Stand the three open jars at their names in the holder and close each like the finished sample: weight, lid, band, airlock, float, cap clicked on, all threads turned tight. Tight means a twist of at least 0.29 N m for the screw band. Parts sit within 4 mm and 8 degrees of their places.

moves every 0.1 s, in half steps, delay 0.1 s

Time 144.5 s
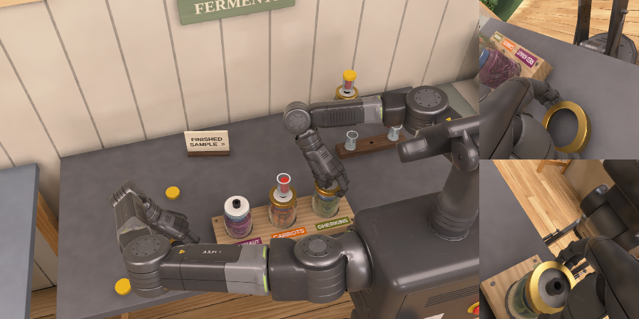C548 R549747446503600502569499428066t515505624i524587625m506586625r490542556l478541551e602690453 L443779417500600500401500515067t515493624i524412625m506411625r490458556l478458551e447701361

hold
R502500499500514500500t501526498i499486499m500488498r500501500l500501500
R502500500500548500500t501527498m500487498
R500502500500582500500i498485499
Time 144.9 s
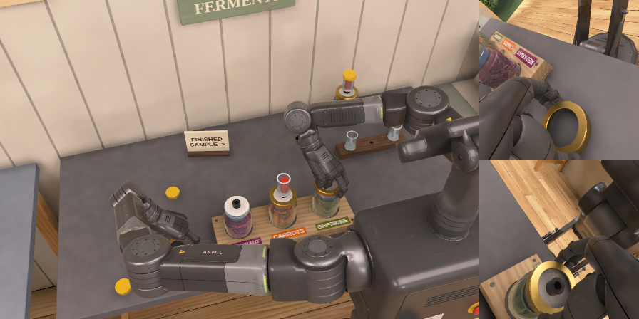C548 R549747446503600503567500426066t515505624i524587625m506586625r490542556l478541551e603690453 L443779417500600500401500515067t515493624i524412625m506411625r490458556l478458551e447701361

R501502502500600500500
R501502502500604502500
R501502502500604502500
R501502502500604502500
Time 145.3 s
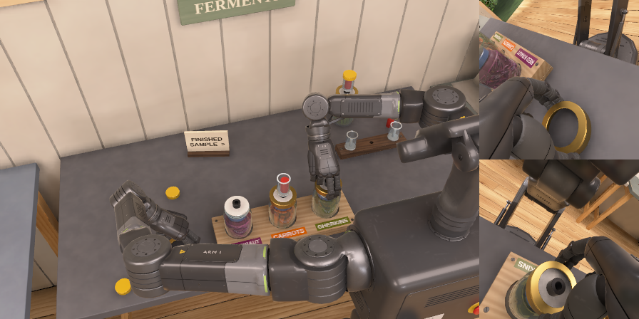C548 R549747446504600501514500401066t514506624i524587625m507586625r490543556l478542551e614694457 L443779417500600500401500515067t515493624i524412625m506411625r490458556l478458551e447701361

R501502502500606500500
R501502502500604502500
R501502504500602502500t503527497
R503502503500602502500
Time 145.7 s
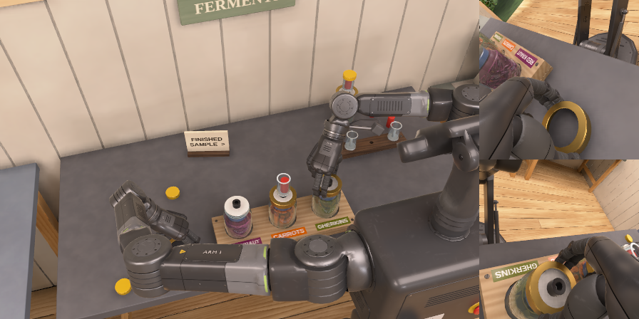C548 R548747446504600498441500419066t515505624i524587625m507586625r490543556l478542551e633695460 L443779417500600500401500515067t515493624i524412625m506411625r490458556l478458551e447701361

R503502503500604502500
R503502503500604502500
R505502503500604502500
R506502501502598500500
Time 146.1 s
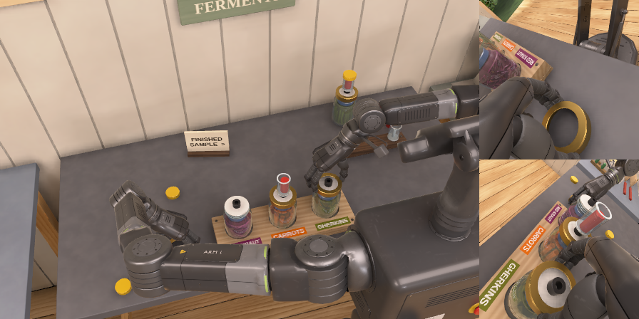C548 R549747447501600496403500476066t516505624i524587625m507586625r490543556l478542551e647690460 L443779417500600500401500515067t515493624i524412625m506411625r490458556l478458551e447701361

R506504499502602500500
R504502499500606500500
R504502499500608502500
R504504499500606502500
